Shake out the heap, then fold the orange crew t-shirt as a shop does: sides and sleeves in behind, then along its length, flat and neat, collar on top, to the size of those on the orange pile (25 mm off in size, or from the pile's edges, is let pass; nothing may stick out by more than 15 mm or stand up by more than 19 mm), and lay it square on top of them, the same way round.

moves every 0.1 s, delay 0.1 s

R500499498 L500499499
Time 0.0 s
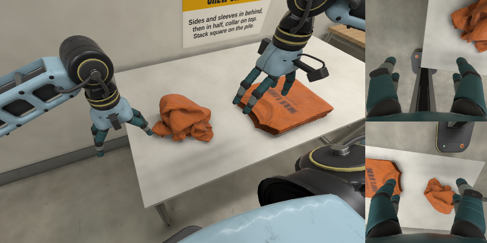C552 R552572327500600500413500451112t519434631i519566631m481566631r481434631e613528282 L463593309500600500587500549112t519566631i519434631m481434631r481566631e407550258 E471551

B500497499
B501490497
L500500499 B502480495
L502500500 B503469493
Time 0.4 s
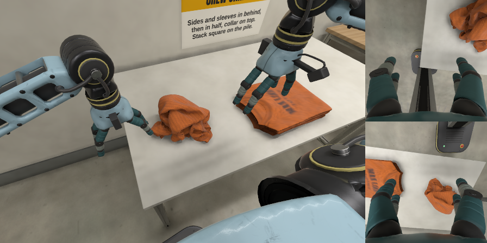C552 R553571327500600500413500451112t519434631i519566631m481566631r481434631e613528282 L463592309500600500587500549112t519566631i519434631m481434631r481566631e408550258 E471551

B503460490
B503453488
B504447486
B504442486
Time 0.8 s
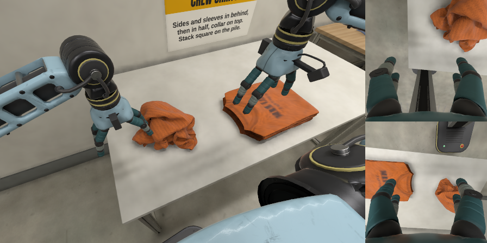C552 R553572327500600500413500451112t519434631i519566631m481566631r481434631e611528281 L463593309500600500587500549112t519566631i519434631m481434631r481566631e405550256 E471551

R500500499 B504440485
B504440485
B505442485
B505445486
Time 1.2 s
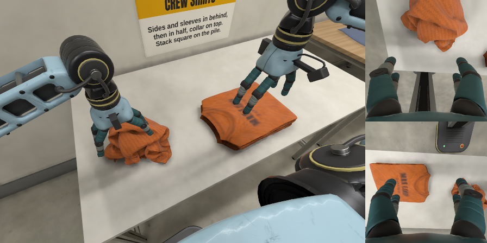C552 R552572327500600500413500451112t519434631i519566631m481566631r481434631e610528280 L463593309500600499587500549112t519566631i519434631m481434631r481566631e404550255 E471551

B504450487
B503457489
B502466491
B502475494
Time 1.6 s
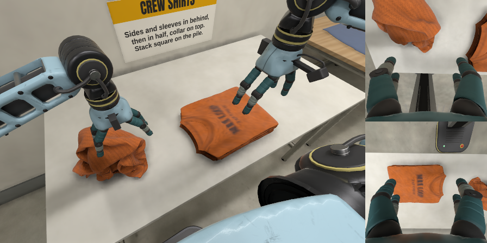C552 R552572327500600500413500451112t519434631i519566631m481566631r481434631e610528281 L462593308500600499587501549112t519566631i519434631m481434631r481566631e404550256 E471551

B501485496
hold
hold
hold
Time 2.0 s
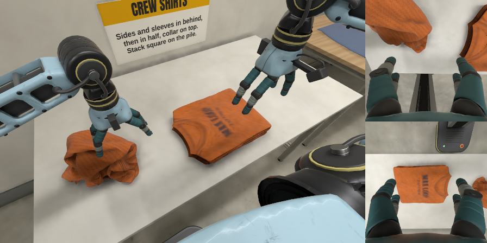C552 R552572327500600500413500451112t519434631i519566631m481566631r481434631e612528282 L462593308500600499587500549112t519566631i519434631m481434631r481566631e406550257 E471551

hold
hold
hold
hold
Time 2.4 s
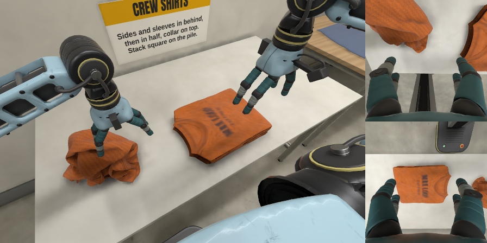C552 R552572327500600500413500451112t519434631i519566631m481566631r481434631e613528282 L463593309500600499587500549112t519566631i519434631m481434631r481566631e407550258 E471551

hold
E501500
E514501
E542504
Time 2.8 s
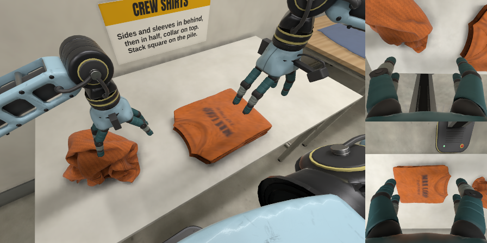C552 R553572327500600500413500451112t519434631i519566631m481566631r481434631e613528282 L463593309500600500587500549112t519566631i519434631m481434631r481566631e407550258 E471551

E576507
E603509
E611509
E599508
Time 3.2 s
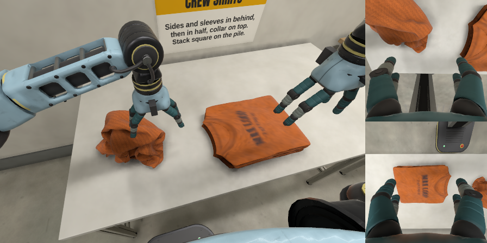C554 R580571308500600500402500480112t519434631i519566631m481566631r481434631e624527246 L489592318500600500598500520112t519566631i519434631m481434631r481566631e421549286 E489553

E567506
hold
hold
hold
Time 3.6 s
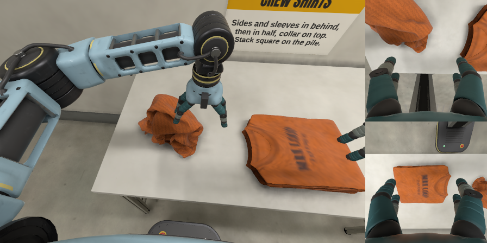C555 R599571283500600500400500508112t519434631i519566631m481566631r481434631e624527211 L515592318500600500600500492112t519566631i519434631m481434631r481566631e440549307 E505554

hold
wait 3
Re505512506
Re510525510
Re513535513
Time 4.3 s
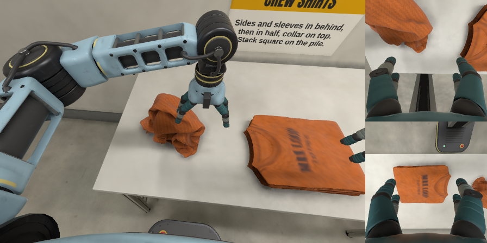C555 R600571282500600500400500509112t519434631i519566631m481566631r481434631e624528210 L516591318500600500600500491112t519566631i519434631m481434631r481566631e441549308 E506554

Re512536515
Re509530515
Re507525513
Re505520512
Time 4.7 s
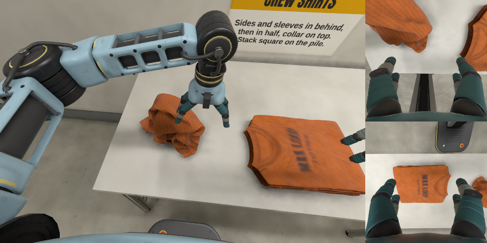C555 R600571282499600500400499509112t519434631i519566631m481566631r481434631e628538214 L516592318500600500600500491112t519566631i519434631m481434631r481566631e441549308 E506554

Re504516510
Re503513510
Re503511508
Re503510507
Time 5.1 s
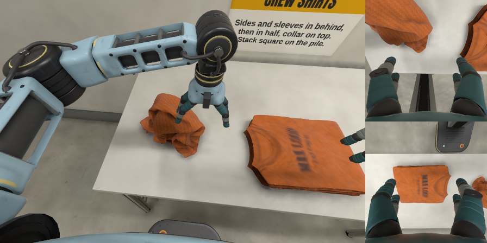C555 R600571282500600500400500509112t519434631i519566631m481566631r481434631e629544217 L516591318500600500600500491112t519566631i519434631m481434631r481566631e441549308 E506554

Re501510507 Le501500501
R495501500t500511500i500490500m500490500r500510500 L496499499t500489500i500511500m500511500r500489500
R487504503t500512500i500488500m500488500r500512500 L490499499t500488500i500512500m500512500r500488500
R476509507t500511500i500489500m500489500r500511500 L481497500t500489500i500511500m500511500r500489500
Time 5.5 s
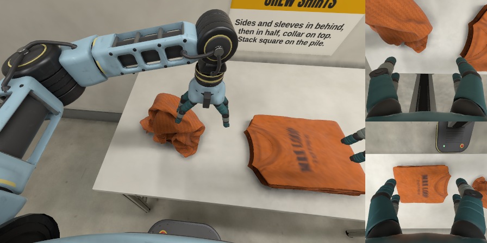C555 R599570282500600500400500509111t519437631i519564631m481564631r481436631e629547219 L515591318500600500600500491111t519564631i519436631m481436631r481564631e441548308 E506554

R463514511t500511499i500490499m500490499r500510499 L471497500t500489500i500511500m500511500r500489500
R454518514t500511500i500489500m500489500r500511500e501493533 L464496500t500489500i500511500m500511500r500489500
R449520515t500503500i500498500m500498500r500502500e500491539 L460496500t500498500i500503500m500503500r500497500
R447521516t500508500i500486500m500486500r500514500 L459495500t500488500i500520500m500520500r500480500
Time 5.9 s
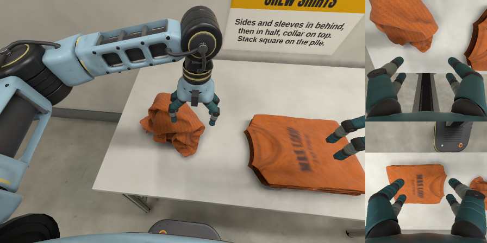C555 R590574285500600499400500509081t519453631i519550631m481550631r481450631e630546227 L508590318500600500600500491081t519548631i519451632m481451632r481550632e433548307 E506554

R447522516t500503500i500497500m500497500r500503500e494492547 L459496499t500497500i500504500m500504500r500496500e464503491
R447522516i500497500m500497500r500504500e490490550 L459496499
R447521516i500501500m500501500e487490551 L459495500i500496499m500496499r500504499
R447521516 L459495500
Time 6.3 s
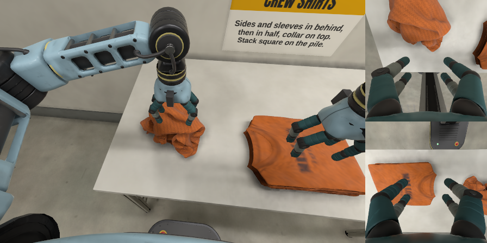C555 R573583291500600499400500509069t519458631i519543632m481543632r481457632e629544242 L495590318500600500600500491066t519542632i519459632m481459632r481541632e421550304 E506554

R447521516 L459495500
R447521516 L459495500
R447521516 L460495500
R447521517 L460495500
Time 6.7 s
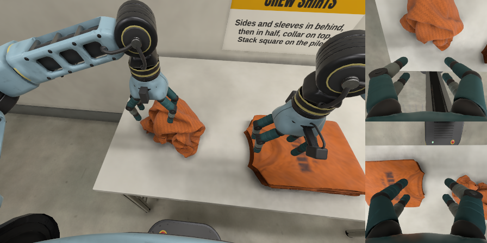C555 R556589296501600499400501509070t519457631i519543632m481543632r481457632e622542260 L482588318500600500600500491070t519543631i519457631m481457631r481543631e410550298 E506554

R447521517 L460496500
R447521515e459485542 L460496500
R449520514e453454533 L463496499
R453519514e447436524 L464496499
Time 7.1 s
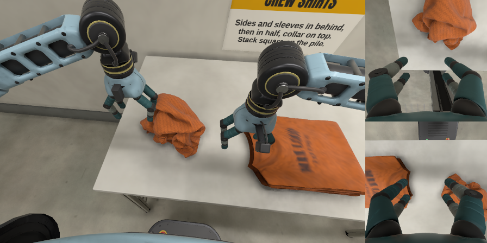C555 R539597302501600499400501509070t519457631i519543632m481543632r481457632e610542276 L468587319500600500600500491070t519543631i519457631m481457631r481543631e399549291 E506554

R455518516e440439520 L464496499
R456518517e438457518 L464495499
R460516516e445474515 L468495500
R467513512e456486511 L475497500
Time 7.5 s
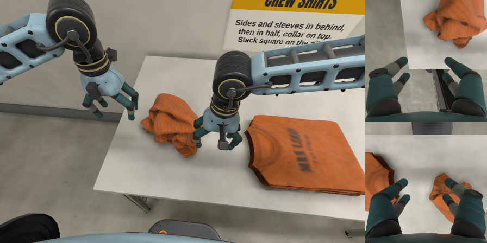C555 R523603307501600499400501509070t519457631i519543632m481543632r481457632e591523285 L457585319500600500600500491070t519543631i519457631m481457631r481543631e392549283 E506554

R479508507e473493506 L485498499
hold
hold
hold
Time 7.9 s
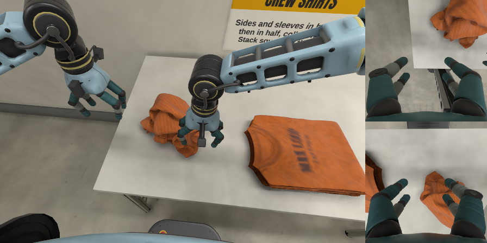C555 R515607310501600499400501509070t519457631i519543632m481543632r481457632e580519287 L450584319500600500600500491070t519543631i519457631m481457631r481543631e389549278 E506554

L501499499
hold
hold
hold
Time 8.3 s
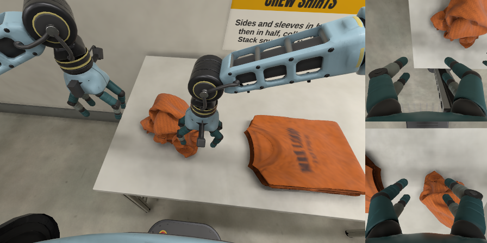C555 R514607310500600500400500509070t519457631i519543632m481543632r481457632e579519287 L450584319500600500600500491070t519543631i519457631m481457631r481543631e388549278 E506554

R502499498 L502499498
hold
hold
hold
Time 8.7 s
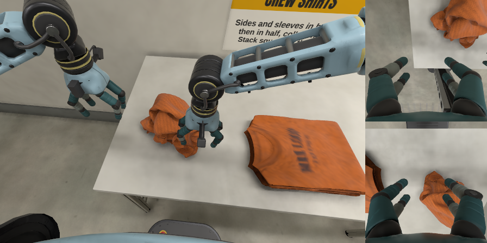C555 R514607310500600500400500509070t519457631i519543632m481543632r481457632e580519287 L450584319500600500600500491070t519543631i519457631m481457631r481543631e388549278 E506554

hold
R500500499500497500500t500512500i500489500m500489500r500511500
R500500498500492500500
R500500498500486500500t500511500i500489500m500489500r500511500
R500500497501481500500i500495499m500495499r500505499
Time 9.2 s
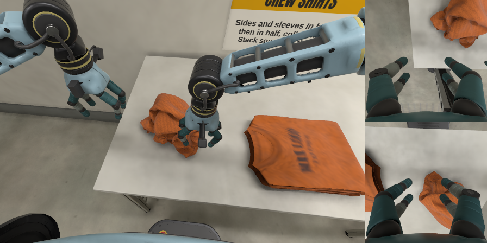C555 R514607310500600500400500504051t519467631i519535632m481535632r481465632e580519287 L450584319500600500600500491070t519543631i519457631m481457631r481543631e388549278 E506554

R499501497501478500500t500501499i500499499m500499499r500501499
R498501497500476500500t500506499i500492499m500492499r500508499
R498502498500476500500t500501500i500497500m500497500r500502500
R498502498500476500500t500504499i500493499m500493499r500507499
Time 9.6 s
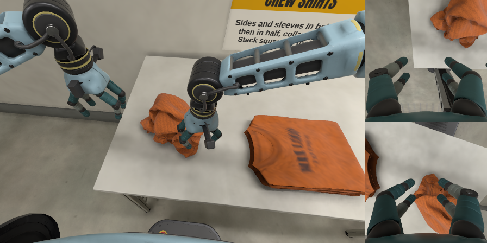C555 R514607309500600500402500479041t519472631i519529631m481529631r481471631e580520288 L450584319500600500600500491070t519543631i519457631m481457631r481543631e388549278 E506554

R499504498500476500500t500498500i500501500m500501500r500499500
R499504498500476500500
R499504498500476500500
R499504498500476501500
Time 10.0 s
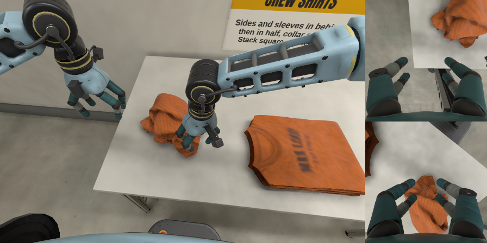C555 R513608309500600500412500453040t519472631i519528631m481528631r481472631e580522289 L450584319500600500600500491070t519543631i519457631m481457631r481543631e388549278 E506554

R498505498500476501500
R498505498500476501500
R498506498501476500500
R499507498501476500500
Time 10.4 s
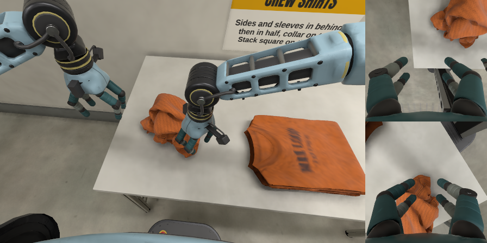C555 R512610309500600500428500431041t519471631i519529631m481529631r481471631e580525290 L450584319500600500600500491070t519543631i519457631m481457631r481543631e388549278 E506554

R499507498500476500500
R499507498500477500500
R498508498500477500500
R498508499500476500500
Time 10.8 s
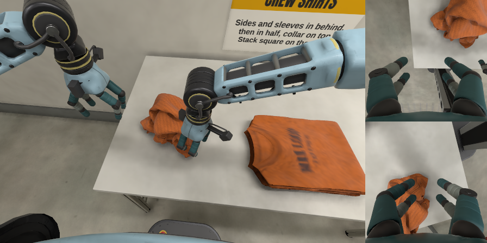C555 R511613308500600500449500414041t519471631i519529631m481529631r481471631e580527291 L450584319500600500600500491070t519543631i519457631m481457631r481543631e388549278 E506554

R498508499500476500500
R498508499500476500500
R499509498501476500500
R499509499501476501500
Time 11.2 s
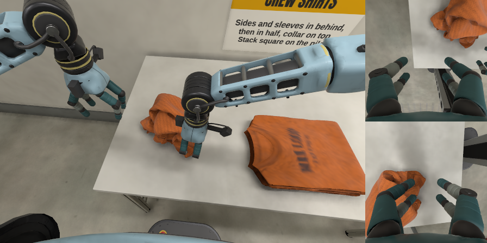C555 R510615308500600499475499403042t519471631i519529631m481529631r481471631e579530292 L450584319500600500600500491070t519543631i519457631m481457631r481543631e388549278 E506554

R499510498501476501500
R498510499500477500500
R498510499500476500500
R498510499500476500500
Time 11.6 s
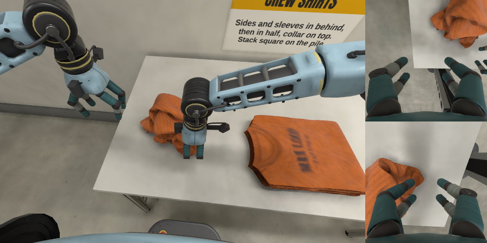C555 R510619308500600500502500400042t519471631i519529631m481529631r481471631e578533293 L450584319500600500600500491070t519543631i519457631m481457631r481543631e388549278 E506554

R498511499500476500500e494507503
R498512500500477500500e494507503
R498515501501477500500e494508503
R498518502501476501500e495510503
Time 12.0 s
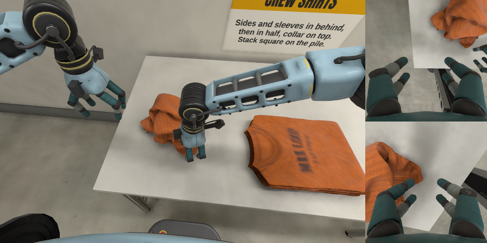C555 R509623309500600499530499404042t519471631i519529631m481529631r481471631e577535294 L450584319500600500600500491070t519543631i519457631m481457631r481543631e388549278 E506554

R498521503501476501500e493515504
R498522504500477500500e493516504
R499520503500480500500e495514503
R499515503500484500500
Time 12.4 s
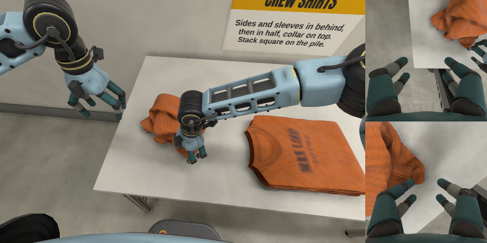C555 R508630310500600499554500416042t519471631i519529631m481529631r481471631e575539295 L450585319500600500600500491070t519543631i519457631m481457631r481543631e388549278 E506554

R500509501
hold
R501501499
hold
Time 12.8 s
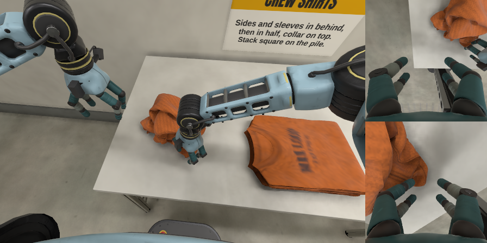C555 R507633311500600499563500422042t519471631i519529631m481529631r481471631e573542295 L450585319500600500600500491070t519543631i519457631m481457631r481543631e388549278 E506554

hold
R501500500
R501502500
R502504500
R502505501
R502506501
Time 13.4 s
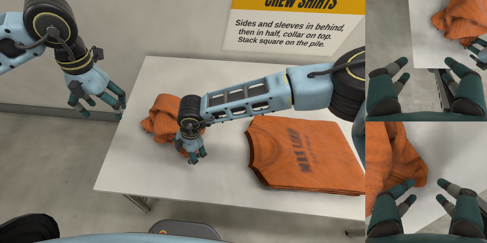C555 R508634311500600499563500422042t519471631i519529631m481529631r481471631e573543295 L450585319500600500600500491070t519543631i519457631m481457631r481543631e388549278 E506554

R502507501
R502507501
R502507501
R502506501
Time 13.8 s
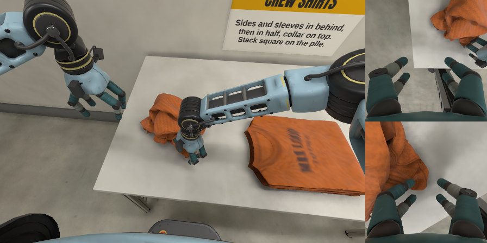C555 R508637312500600499563499422042t519471631i519529631m481529631r481471631e573544296 L450585319500600500600500491070t519543631i519457631m481457631r481543631e388549278 E506554

R501506500
R501507500
R501507499
R501507499
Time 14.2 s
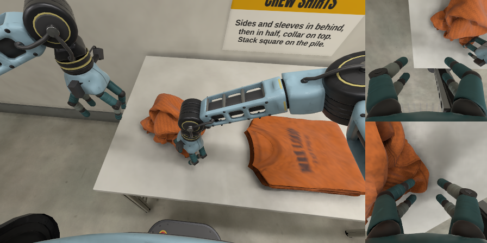C555 R508639312500600499563500422042t519471631i519529631m481529631r481471631e573545296 L450585319500600500600500491070t519543631i519457631m481457631r481543631e388549278 E506554

R501507499
R501507499
R501507499
R501507499
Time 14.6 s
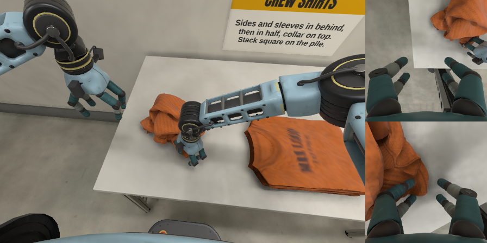C555 R508641312500600499563500422042t519471631i519529631m481529631r481471631e572547296 L450585319500600500600500491070t519543631i519457631m481457631r481543631e388549278 E506554

R501507499
R501507499
R501508499
R501500499t500499501
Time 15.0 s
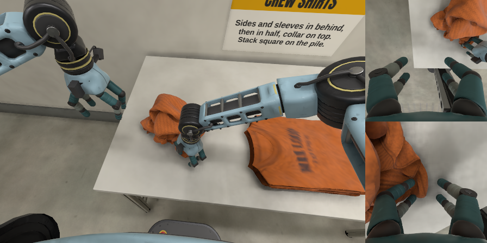C555 R508643312500600500563500422041t519471630i519529631m481529631r481471631e572548296 L450585319500600500600500491070t519543631i519457631m481457631r481543631e388549279 E506554

hold
R501499499
Rt500499501
hold
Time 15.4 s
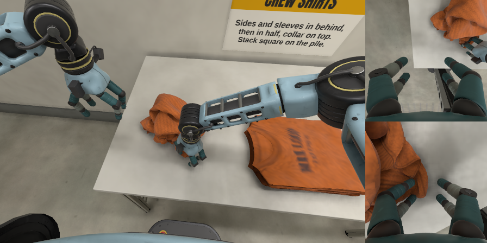C555 R508643312500600500563500422041t519471631i519529631m481529631r481471631e572548296 L450585319500600500600500491070t519543631i519457631m481457631r481543631e388549279 E506554

hold
Rt500502500i500498500m500498500r500502500
Rt500505500i500496500m500496500r500504500
Rt500505500
R501502498t500505500i500495500m500495500r500504500
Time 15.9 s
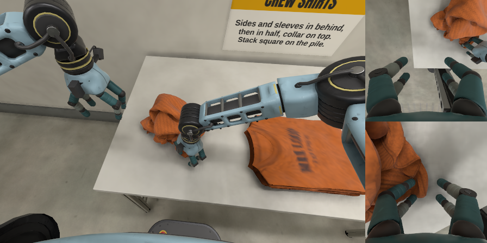C555 R508643312500600500563500422039t519473631i519528631m481528631r481473631e572548296 L450585319500600500600500491070t519543631i519457631m481457631r481543631e388549278 E506554

Rt500505500i500496500m500496500r500504500
Rt500505500i500496500m500496500r500504500
R501501498t500505500i500496500m500496500r500504500
Rt500505500i500496500m500496500r500504500
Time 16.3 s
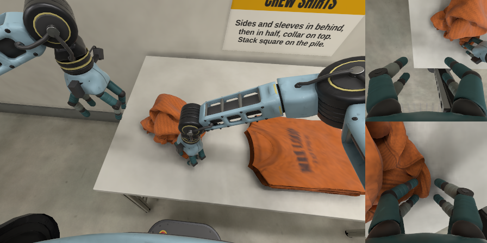C555 R508643312500600500563500422028t519478631i519523631m481523631r481477631e572548296 L450585319500600500600500491070t519543631i519457631m481457631r481543631e388549279 E506554

Rt500505500i500496500m500496500r500504500
R501502499t500505500i500496500m500496500r500504500
Rt500505500i500496500m500496500r500504500
Rt500504500i500496500m500496500r500504500
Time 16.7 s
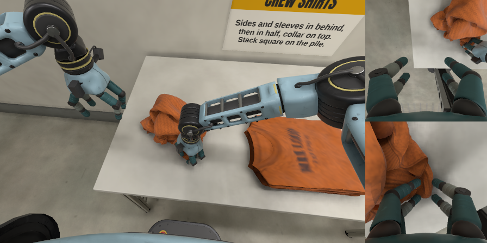C555 R508643312500600500563500422018t519484631i519518631m481518631r481482631e572548296 L450585319500600500600500491070t519543631i519457631m481457631r481543631e388549278 E506554

Rt500504500i500496500m500496500r500504500
Rt500504500i500496500m500496500r500498500
Ri500501500m500501500
Rt500504500
hold
Rt500503500
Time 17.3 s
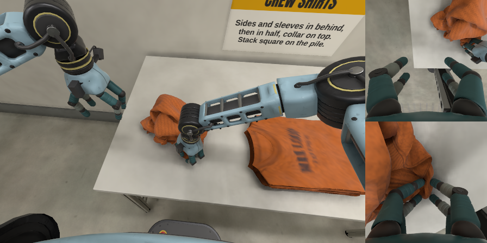C555 R508643313500600500563500422008t519491630i519516631m481515631r481483631e572548296 L450585319500600500600500491070t519543631i519457631m481457631r481543631e388549279 E506554

Rt500503501
Rt500503501
Rt500504500
Rt500504500
Rt500504500
Rt500506497i500488496m500488496r500511496
Rt500517489i500470485m500471485r500529486
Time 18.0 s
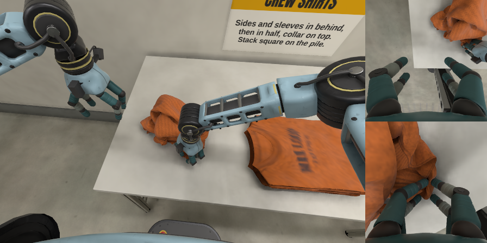C555 R508643313500600500563500422003t519498631i519517631m481516631r481482631e572548296 L450585319500600500600500491070t519543631i519457631m481457631r481543631e388549279 E506554

Rt500525481i500458471m500460472r500540473
R501501498t500526480i500457468m500466473r500535474
Ri500458469
hold
